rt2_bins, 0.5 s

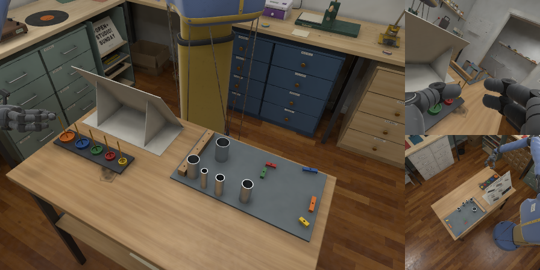R 495 -745 222, 26 96 -13, 87 -17 46, 35, tips 0 -30 159, 15 28 160, -15 28 160. Base. Camera 1317 -474 853, -68 22 -70, 28 96 3

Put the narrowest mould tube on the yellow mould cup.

0 137 138 129 122 120 133 197 128 128 128 128 128 128 128 128 128 128 128 128
